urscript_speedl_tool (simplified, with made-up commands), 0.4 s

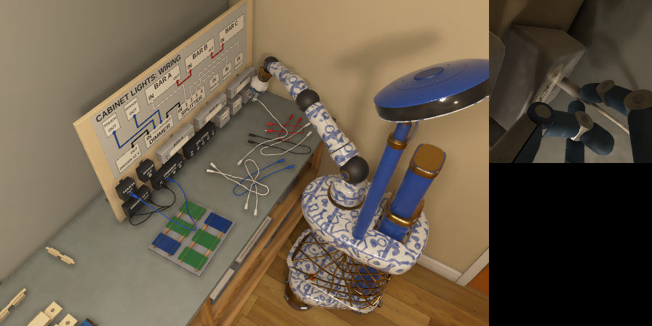R 36 1301 1592, -34 92 22, 76 40 -51, 26, tips 0 28 102, 11 14 144, -11 13 144. Base. Camera 1360, 0 76 65, 100 0 0

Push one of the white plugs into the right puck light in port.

speedl(in_tool([0.000, 0.000, 0.000, 0.00, 0.00, 0.00]), a=5)
rq_move(203)
set_thumb([0.000, 0.000, -0.003])
set_index([0.001, -0.007, 0.003])
set_middle([0.006, -0.009, 0.003])
set_base([0.001, 0.000, 0.002])
